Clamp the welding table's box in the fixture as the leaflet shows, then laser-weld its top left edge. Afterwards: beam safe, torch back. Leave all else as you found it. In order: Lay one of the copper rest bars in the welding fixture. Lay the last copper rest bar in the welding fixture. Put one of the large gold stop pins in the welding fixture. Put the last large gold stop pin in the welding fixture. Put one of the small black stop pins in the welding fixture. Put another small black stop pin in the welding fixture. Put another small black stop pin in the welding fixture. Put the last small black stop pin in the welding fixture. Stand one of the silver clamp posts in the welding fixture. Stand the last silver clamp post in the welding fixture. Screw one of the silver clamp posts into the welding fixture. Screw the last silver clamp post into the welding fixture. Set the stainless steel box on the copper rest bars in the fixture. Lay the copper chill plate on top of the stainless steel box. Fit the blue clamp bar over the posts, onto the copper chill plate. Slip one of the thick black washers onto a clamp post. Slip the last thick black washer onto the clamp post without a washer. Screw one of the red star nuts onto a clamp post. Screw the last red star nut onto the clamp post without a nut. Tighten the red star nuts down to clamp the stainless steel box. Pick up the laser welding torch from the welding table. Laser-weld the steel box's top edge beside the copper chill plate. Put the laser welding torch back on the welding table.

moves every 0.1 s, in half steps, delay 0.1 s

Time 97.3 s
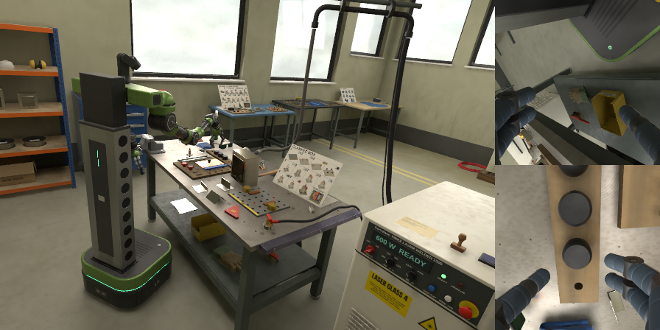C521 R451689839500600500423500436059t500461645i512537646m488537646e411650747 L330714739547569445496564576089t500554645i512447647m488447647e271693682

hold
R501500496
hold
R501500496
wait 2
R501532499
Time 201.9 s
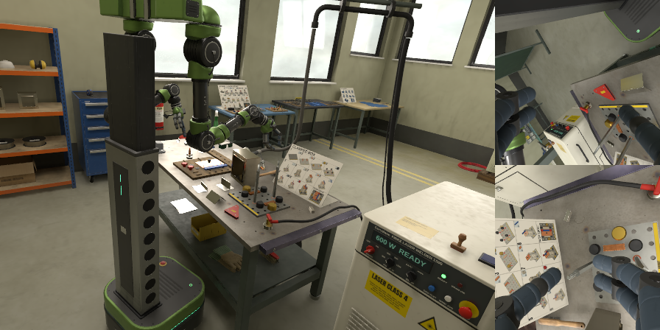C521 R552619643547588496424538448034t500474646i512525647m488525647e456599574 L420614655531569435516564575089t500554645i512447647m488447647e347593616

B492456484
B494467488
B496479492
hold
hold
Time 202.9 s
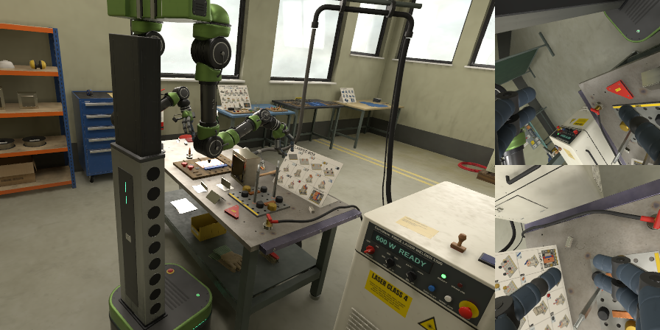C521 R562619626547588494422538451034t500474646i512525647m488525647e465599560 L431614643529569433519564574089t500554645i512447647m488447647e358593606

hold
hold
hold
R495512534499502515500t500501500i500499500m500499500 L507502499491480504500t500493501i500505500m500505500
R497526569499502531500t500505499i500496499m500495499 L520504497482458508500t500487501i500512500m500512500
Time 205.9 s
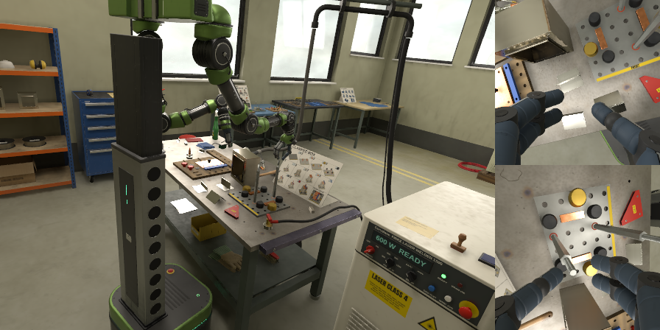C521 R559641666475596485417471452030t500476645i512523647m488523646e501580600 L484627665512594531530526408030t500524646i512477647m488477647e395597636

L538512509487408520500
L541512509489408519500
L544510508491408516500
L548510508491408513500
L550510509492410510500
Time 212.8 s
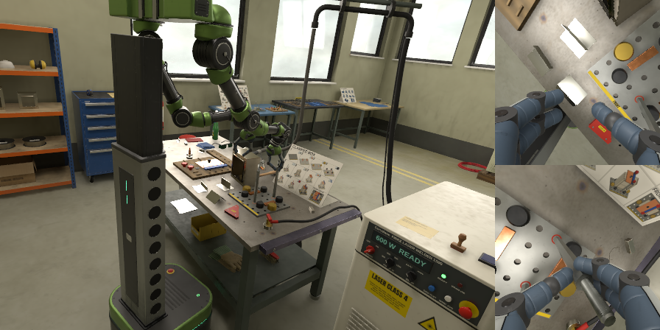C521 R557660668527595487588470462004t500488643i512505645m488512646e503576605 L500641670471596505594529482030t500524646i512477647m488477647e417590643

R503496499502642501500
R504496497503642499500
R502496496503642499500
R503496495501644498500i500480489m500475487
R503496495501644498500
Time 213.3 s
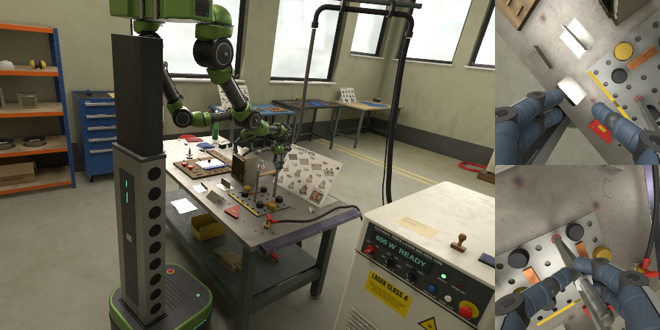C521 R558660668503595470513470405004t500487644i512504645m488512646e503576605 L500641670471596505594529481030t500524646i512477647m488477647e417590643

R501496494501636498500
R500496496501596498500
R497496496501552498500
hold
Ri500482490
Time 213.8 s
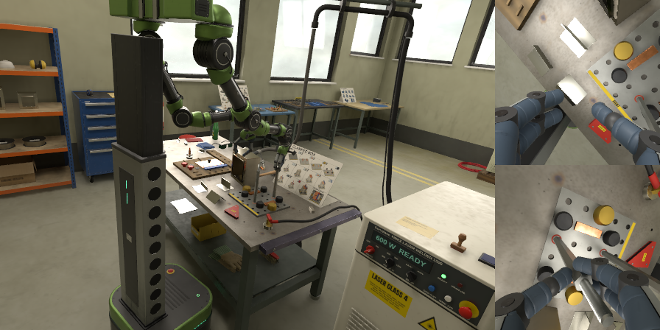C521 R559660668485596475454471416004t500487644i512504645m488512646e504576605 L500641669471596505594529481030t500524646i512477647m488477647e417590643

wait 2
Rt500515493i500490495m500487494
R495496497500496500500t500499500i500499500m500499500
Rt500499500i500501500m500501500
R494496499500494500500t500498500i500503500m500503500
R496498500500490500500t500498500i500504500m500504500
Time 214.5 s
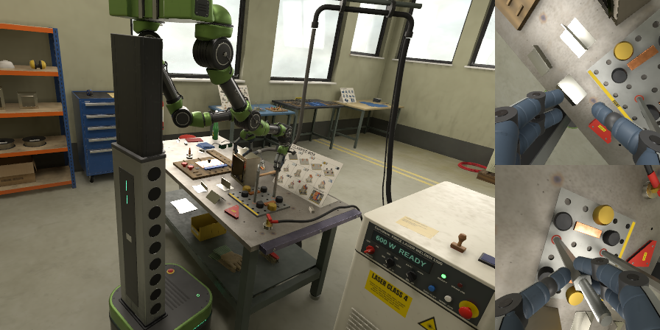C521 R559660667486596474454470416008t500484644i512505645m488513646e503576604 L500641669471596505594529482030t500524646i512477647m488477647e417590643

R495498502500476500500t500494500i500513500m500507500
R493498501500440500500t500492501i500517501m500507500
R490496501501400498500t500493501i500517501m500504500
R491496500503372499500t500499501i500507501
R491498500503362499500i500500501
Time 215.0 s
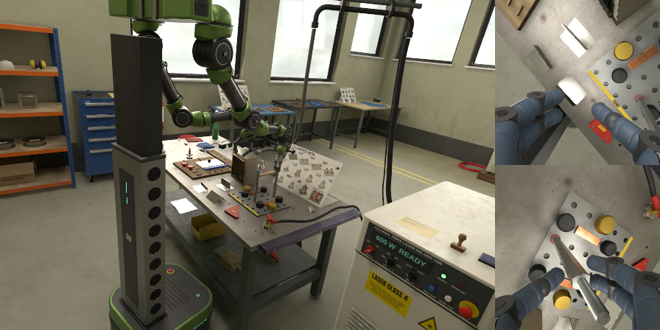C521 R558660667497595470489470405029t500476645i512523646m488521646e503576604 L500641670471596505594529482030t500524646i512477647m488477647e417590643

R492498498502358501500
R490498497500358500500i500498500
R491498495500358500500
R492498493500358500500
R495498493499358502500
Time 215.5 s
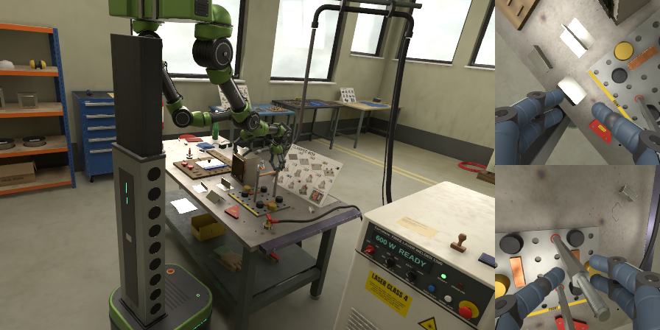C521 R557660667524595482575470441026t500478645i512521647m488521646e502577604 L500641670471596505594529482030t500524646i512477647m488477647e417590643

R496496491499358502500
R498496492499358502500
R498498492499358502500
R499498493500358500500
R499498493500360500500
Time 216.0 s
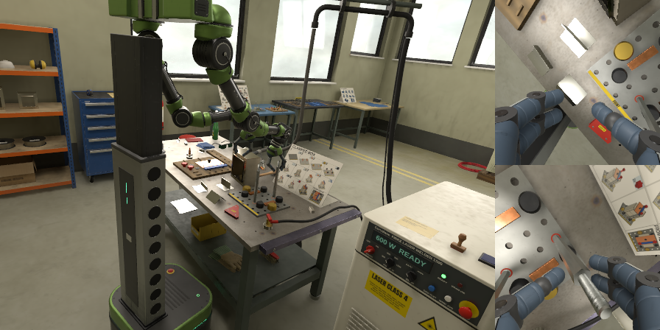C521 R557660666527596511589470535026t500478645i512521647m488521646e503577603 L500641670471596505594529482030t500524646i512477647m488477647e417590643

R501498494500360500500
R502498496498358499500
R504496497498358499500
R504498497498358499500
R503498499498358499500
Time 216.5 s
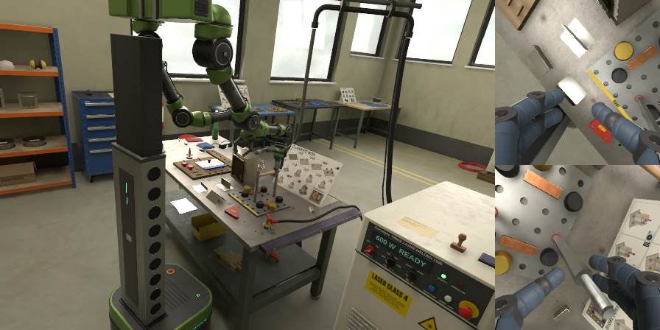C521 R558660666505595530516470594026t500478645i512521647m488521646e503577604 L500641670471596505594529482030t500524646i512477647m488477647e417590643

R503498499498358499500
R502496501499358497500
R501496503501358498500
R500496504501358498500
R502498505501358498500
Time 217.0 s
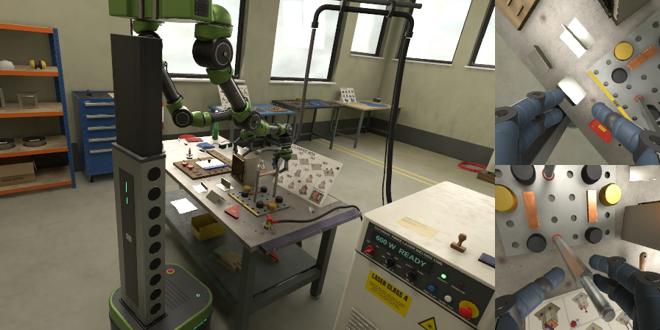C521 R558660666477595520428470562026t500478645i512521647m488521646e503576604 L500641670471596505594529482030t500524646i512477647m488477647e417590643

R500498504501358498500
R499498506501358498500
R497498505501358498500
R497498505501366498500
R498498504502404496500
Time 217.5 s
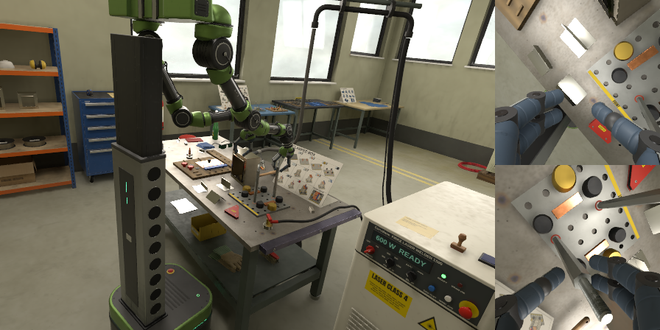C521 R558660667471595490410470470026t500478645i512521647m488521646e504575605 L500641670471596505594529482030t500524646i512477647m488477647e417590643

hold
hold
R497496496500496500500
hold
hold
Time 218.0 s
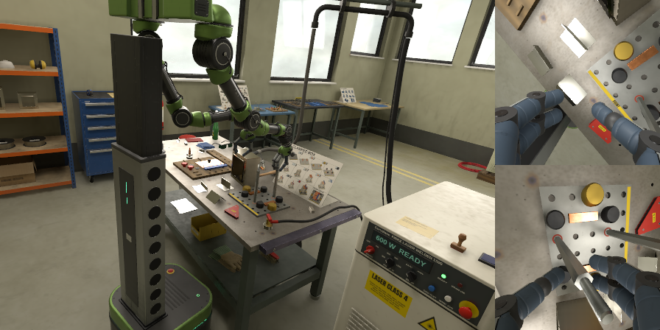C521 R559660667477596483424471442026t500478645i512521647m488521646e503576604 L500641670471596505594529482030t500524646i512477647m488477647e417590643

hold
R496498498500502500500t500505500i500495500m500496500
hold
R496498498500504500500t500505500i500495500
Rt500505500i500495500m500496500
R496498498500504500500t500505500i500495500m500496500
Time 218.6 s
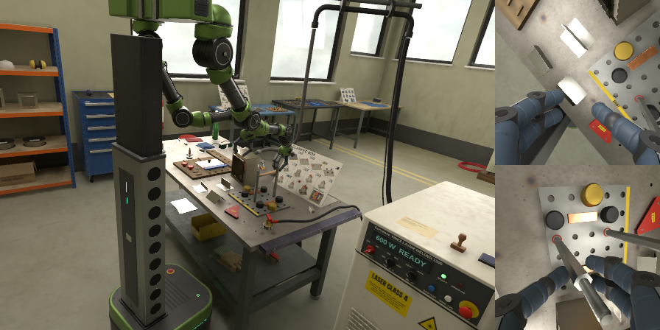C521 R559660667476596483423471443017t500483645i512516647m488517646e503576604 L500641670471596505594529482030t500524646i512477647m488477647e417590643

R496498498500504500500t500499500i500495500m500496500
R496498498500510500500t500499500i500495500m500496501
R496498498500522500500i500495500m500501500
R497498496500560500500t500514495i500492497m500492497
R499498493500598500500t500526488i500484492m500483492
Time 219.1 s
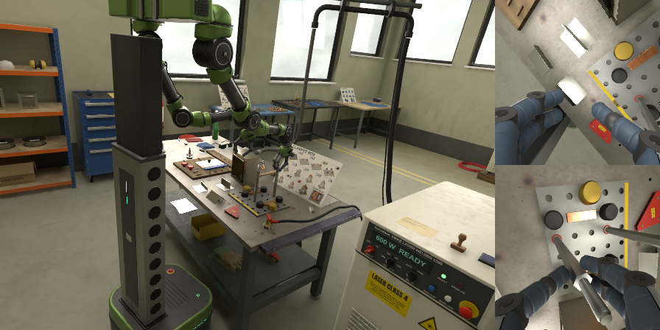C521 R559660667475596485419471450012t500483646i512510647m488514647e503576604 L500641669471596505594529482030t500524646i512477647m488477647e417590643

R499498493500626500500t500527486i500483491m500481491
R498496492498638499500i500484491m500480490
R496496491498642499500t500526485i500482490m500477489
R495496493498642499500t500528483i500479489m500475487
R493496492498642499500
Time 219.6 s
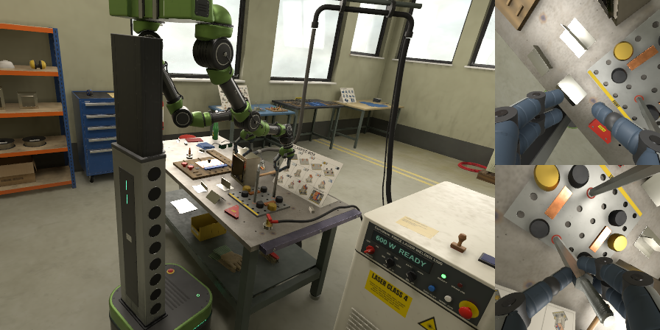C521 R559660666472595511411470534006t500488644i512508646m488513646e503577604 L500641670471596505594529482030t500524646i512477647m488477647e417590643

R492496493498642499500
R491496495500642500500m500474487
R493496496500642500500
R492496498499642502500
R492496498499642502500
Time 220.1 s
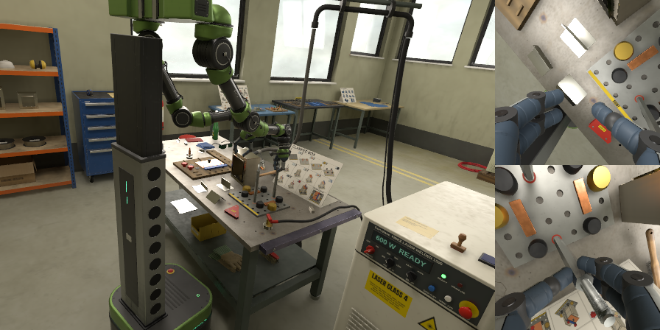C521 R558661666495595529483470594006t500488644i512508646m488514646e502577603 L500641670471596505594529482030t500524646i512477647m488477647e417590643

R493494501499642502500
R493496501499642502500
R495494502502642501500
R495494502502642501500
R496496503502642501500
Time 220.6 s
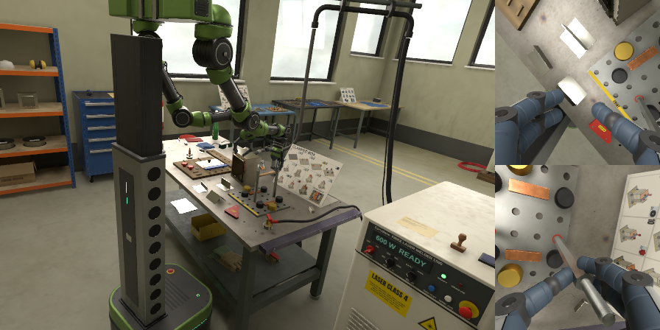C521 R557661667522596519572471563005t500488644i512508646m488513646e502577604 L500641670471596505594529482030t500524646i512477647m488477647e417590643

R498494504502642501500
R498494504502644501500t500526485m500475486
R501496503502644501500
R501496503502644501500
R502496501502642501500
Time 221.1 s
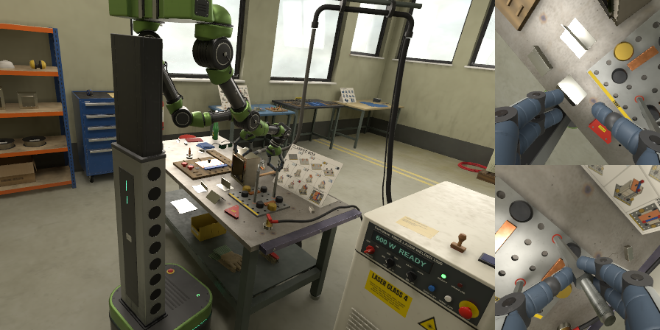C521 R557661668528596490591471471004t500488644i512508645m488512646e503576605 L500641670471596505594529482030t500524646i512477647m488477647e417590643

R503496499503642499500
R504496500501644498500
R504496497501644498500
R505496496501644498500
R505496496501642498500
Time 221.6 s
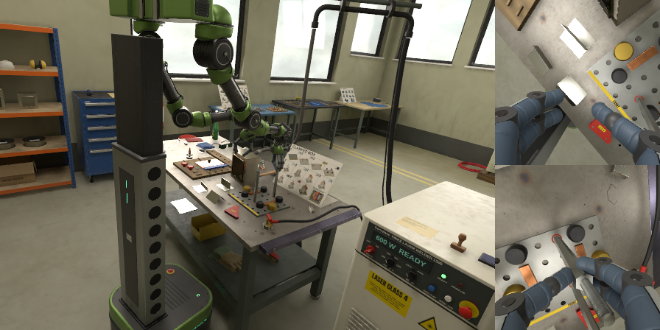C521 R558661668506595471522470407004t500488644i512507645m488511646e504575605 L500641670471596505594529482030t500524646i512477647m488477647e417590643

R503496495501634498500
R502496496501596498500
R499496497501552498500
hold
hold
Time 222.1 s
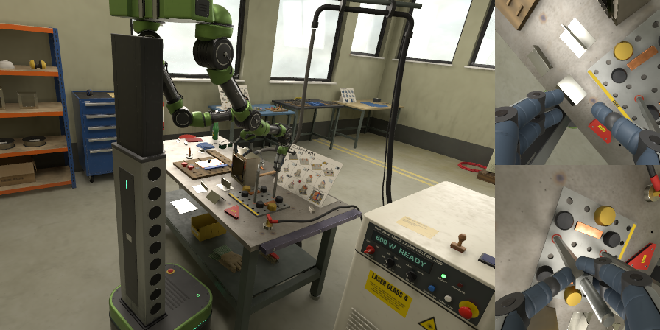C521 R558661668485596475455471416004t500488644i512507645m488511646e504575605 L500641669471596505594529481030t500524646i512477647m488477647e417590643

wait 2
Rt500514494i500490495m500487494
Rt500499500i500499500m500499500
R496496498501496498500t500499500i500501500m500501500
R496496498t500498500i500503500m500503500
R496496498501488498500t500498500i500504500m500504500
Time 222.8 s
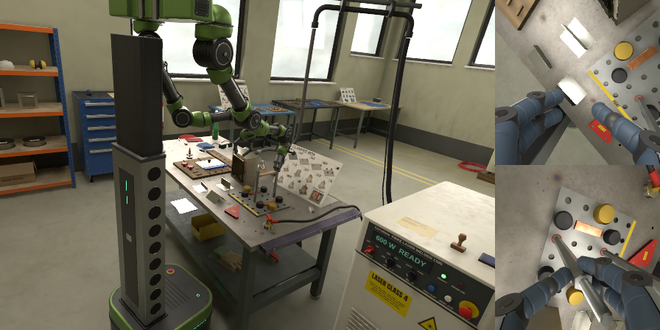C521 R558661668485596475454471416009t500485644i512509646m488513646e503576604 L500641669471596505594529482030t500524646i512477647m488477647e417590643

R496496498498476499500t500494500i500510500m500506500
R494498499498440499500t500492501i500512500m500506500
R491498500500402500500t500493501i500509500
R491498500500374500500t500498501i500504501
R491498500502362501500
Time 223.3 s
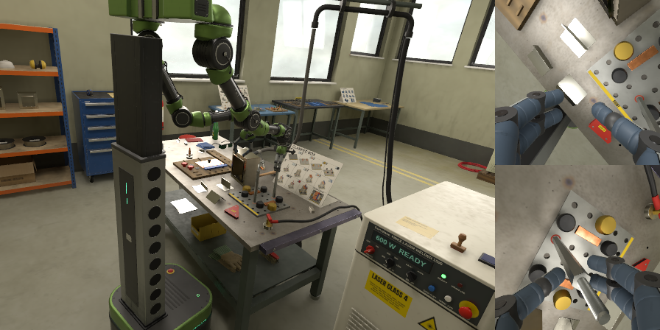C521 R558661667496595470489470405027t500477645i512521646m488520646e503576605 L500641670471596505594529482030t500524646i512477647m488477647e417590643

R492498498502358501500
R490498497502358501500t500501500
R491498495502358501500
R492498493500358500500
R495496493500358500500
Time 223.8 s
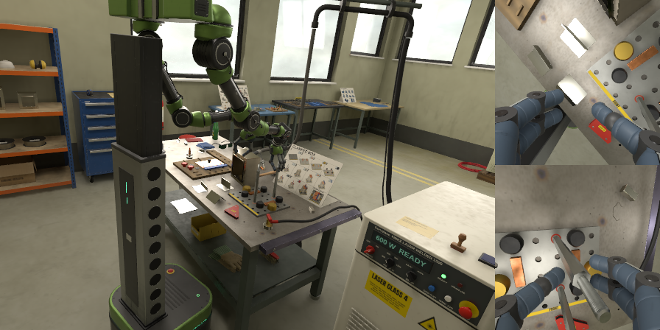C521 R557661667523596482575471441026t500478645i512521647m488521646e503577604 L500641670471596505594529482030t500524646i512477647m488477647e417590643

R496496491500358500500
R498496492500358500500
R498498492499358502500
R499498493499358502500
R499498493497358501500
